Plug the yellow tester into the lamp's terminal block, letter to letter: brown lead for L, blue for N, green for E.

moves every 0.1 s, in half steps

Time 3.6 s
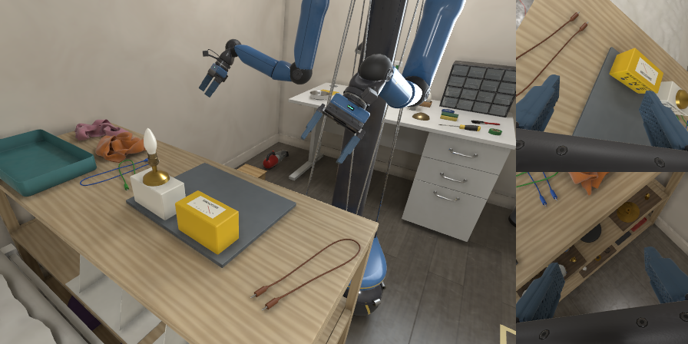C529 R440592592442578476460499592094e545565575 L539579416445574461417457535094e625562493

R500500500500500500460
R497494490498494500460 L509490491500498500500
R490486473498486502460 L524476478498494502500
R482480454496478504500 L539462465496490502500
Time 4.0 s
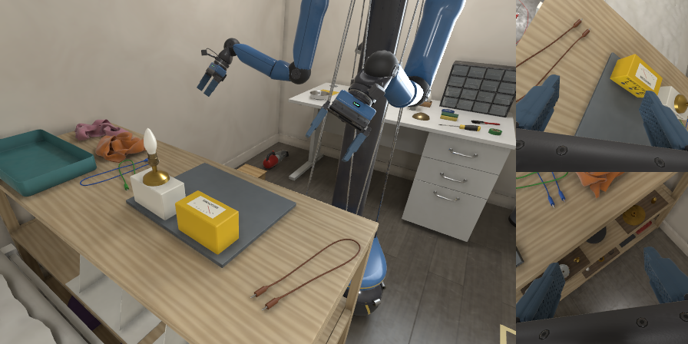C529 R439591588444577471453499588085e544564575 L542576413445573459416456533094e625562493

R479474440492470503500 L552452455494486501500
R478470434492468503460 L559442447494484501500
R476470434492466503470 L561442445494484501500
R476470434492466503500 L559442445492484501500
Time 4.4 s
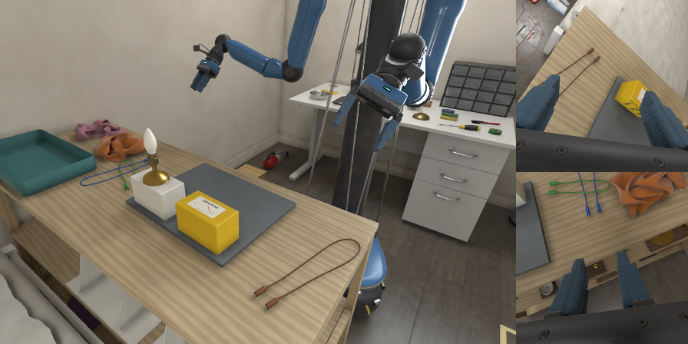C529 R434584573451574453433503574034e536563577 L556563402450570449414456525094e626561489

R478468434492466503500 L559442447492484501500
R480468434491466505500 L561442447494482501500
R480468436491466505500 L561442447494482501500
R480468436492466503500 L561442447494484501500
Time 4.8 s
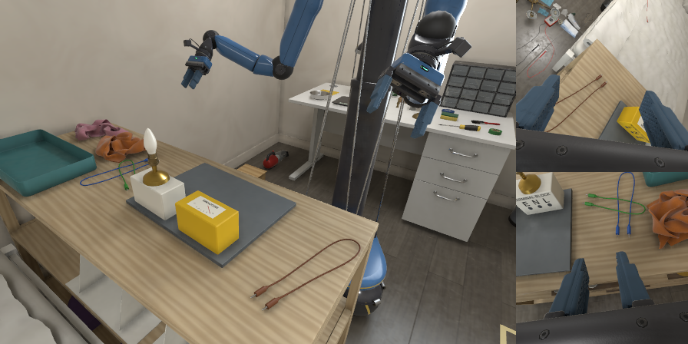C529 R429577559464569437416504553034e526561578 L569550390456566439411456516094e626560483

R482468436492466503500 L561442447494484501500
R482468436492468503500 L561442449492484499500
R482468436492468503500 L561442449492484499500
R482468436491466505500 L554450457494486501500
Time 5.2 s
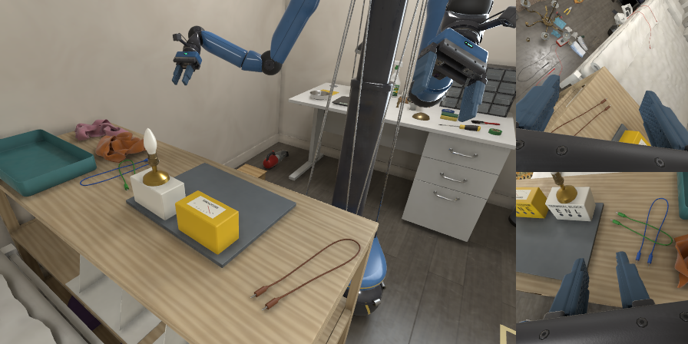C529 R425570544480564426405504530034e514556577 L583538379463563431410457508094e626556474

R484466436491466505500 L541462468496488502500
R484464436492466503500 L526476480
R484466438492466503500
R484466438492468503500
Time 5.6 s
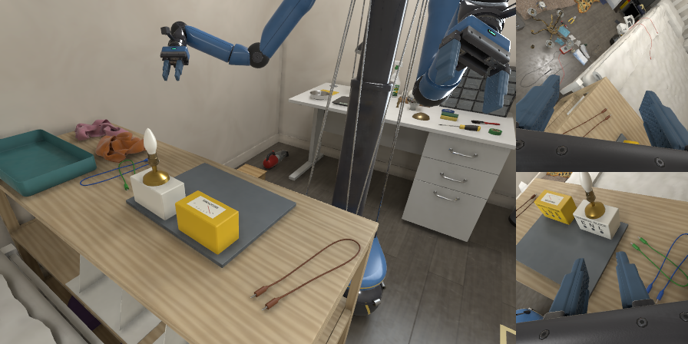C529 R421563530499559419400503503034e501549574 L587533375466562429410456505094e626554469

R486464438492468503500
R489468447492472503500 L500500500
R492474457494478503500
R496484476498486502500
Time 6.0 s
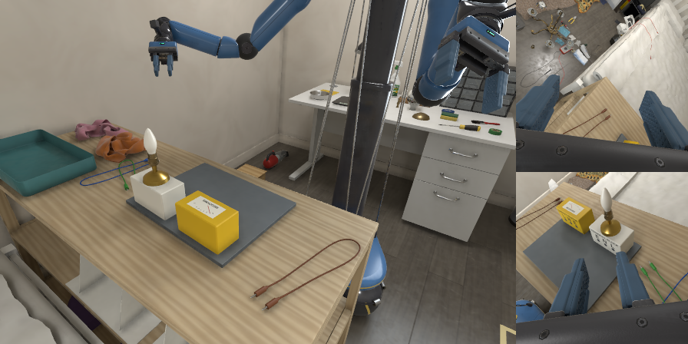C529 R419557518514555417401500483034e490540570 L587534375466562429410456505094e626554470

R499492492
R500498500
hold
hold
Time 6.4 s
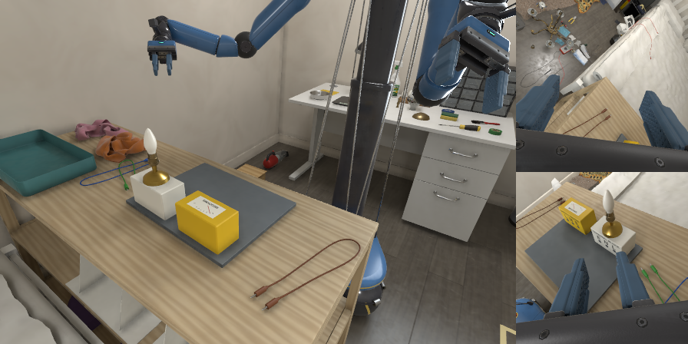C529 R419556518515555418402500483034e489539569 L587534375466562429410456505094e626554470

B502500500
B506500500
B511500500
B516500499
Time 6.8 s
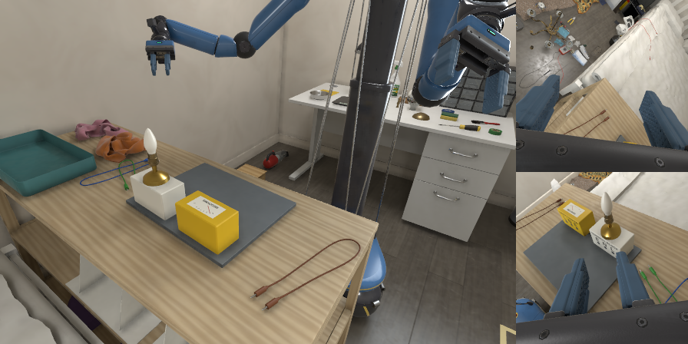C529 R417556516515555417402500483034e487539567 L586533373466561429410456505094e625554467

R496502496500500500500 B521500499
L496502496 B525500499
B529499499
B531499499
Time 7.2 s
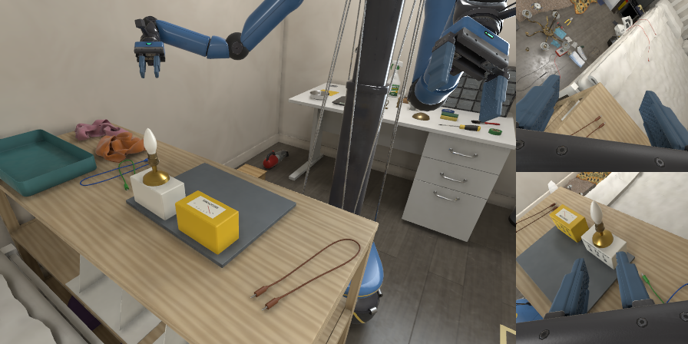C529 R410556506514555417401500483034e481539559 L578533363466562429410456505094e618554458

R500500500 B532500499
B532500499
B531500499
B530500499
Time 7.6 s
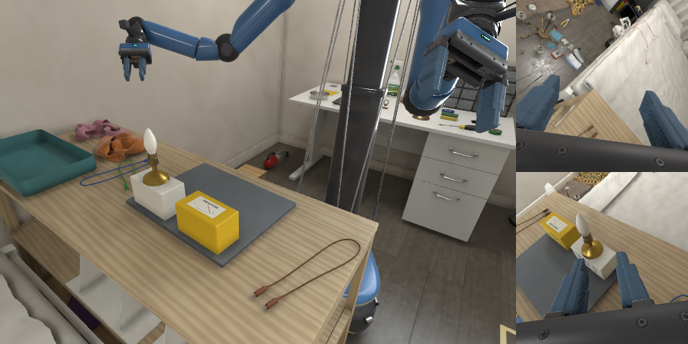C529 R401556495514555417401500483034e473539547 L569534351465562429410456506094e610554447

B527500499
B524500499
B519500500
B514500500
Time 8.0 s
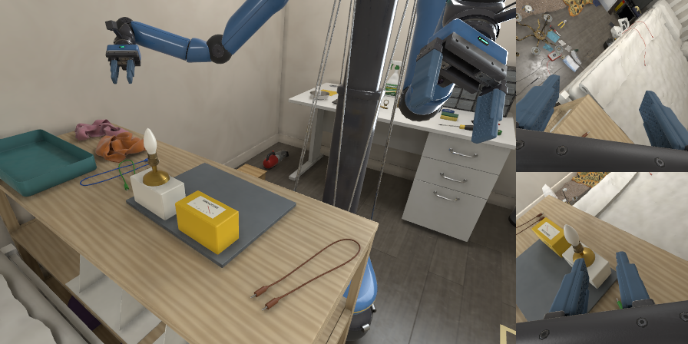C529 R395557487514555417401500483034e466539539 L563534343465562429410456506094e603554438

B509500500
hold
hold
hold
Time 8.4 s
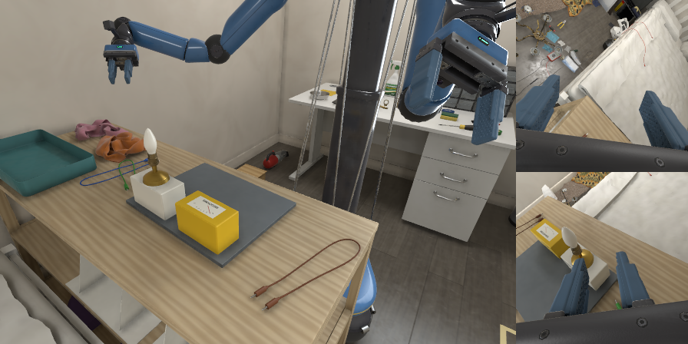C529 R395556486514555417401500483034e465539537 L562534342465562429410456506094e602554436

hold
hold
hold
hold
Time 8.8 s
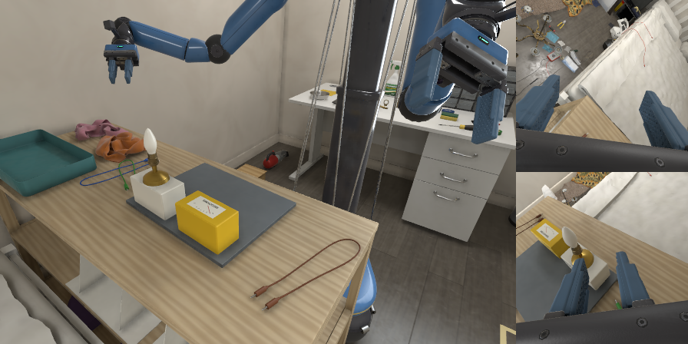C529 R395556486514555417401500484034e465539537 L562534342465562429410456506094e602554436

hold
hold
hold
R500502500 L500502500
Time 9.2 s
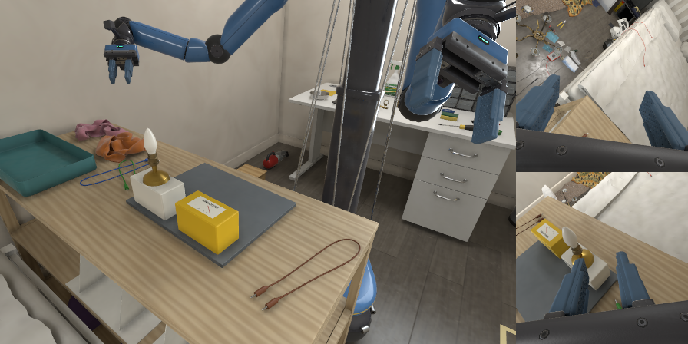C529 R395556487514555417401500484034e465539537 L562533342465562429410456506094e602554436

R500510500e500510500 L500510500e500510500
R500520500e500522500 L500520500e500522500
R500528500e500530500 L500528500e500530498
R500532500e500536500 L500532500e500534498
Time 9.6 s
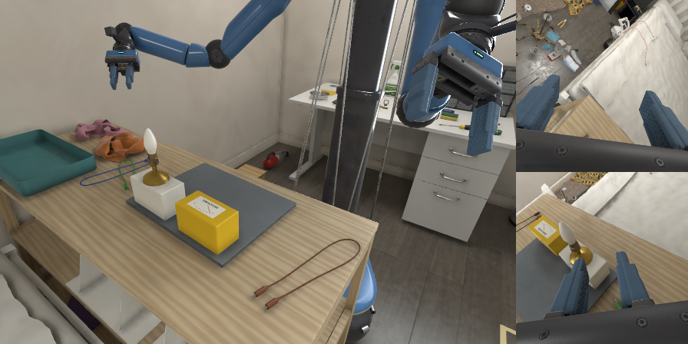C529 R395562486514555417401500484034e465543537 L562539342465562429410456506094e602558436

R500538500e500540500 L500540500e500540500
R500546500e500542500 L500546500e502544504
R500550500e502542500 L500550500e503544506
R502548500e502542500 L500548500e501542506
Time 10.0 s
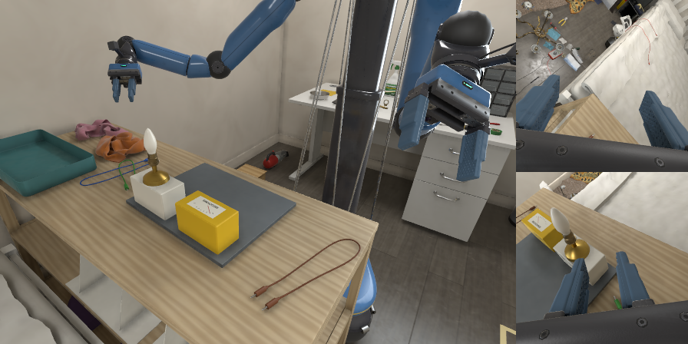C529 R395572486514555417401500484034e465552537 L562550342465562429410456506094e602568437

R502542500e502540500 L502542500e502540502
R500536500e500538500 L502534502e500538498
R500536500e500538500 L500536502e500538498
R500536502e500538500 L500536500e498538498
